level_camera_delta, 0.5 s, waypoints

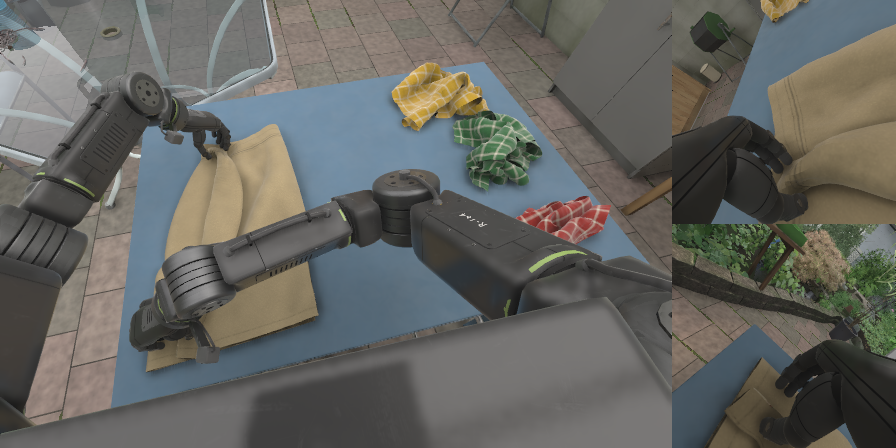R -263 509 75, -6 100 -2, -97 -6 -25, 31, tips 13 18 105, 17 61 106, 4 61 105, -10 61 102, -23 63 92. L -276 508 486, -5 100 -6, -66 -8 -74, 31, tips 12 -18 105, 17 -61 105, 3 -61 106, -10 -61 102, -23 -63 92. Base. Head -12 60. Camera 1330, 0 87 50, 100 0 0

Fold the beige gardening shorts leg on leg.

R439501482499500504501i500500500m500500500r500500500l500500500 L427503503498513502499t500500501i500500500m500500500r500500500l500501500 E499499
